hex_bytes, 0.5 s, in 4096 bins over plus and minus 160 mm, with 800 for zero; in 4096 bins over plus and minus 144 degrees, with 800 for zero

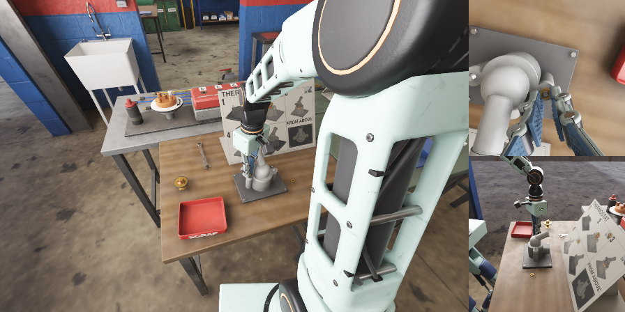R 50 501 428, 1 100 0, -71 0 -70, 12. Base. Camera 1459, 0 71 71, 100 0 0

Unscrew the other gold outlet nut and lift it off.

81182F8027FF7FB5EEFF3800800800
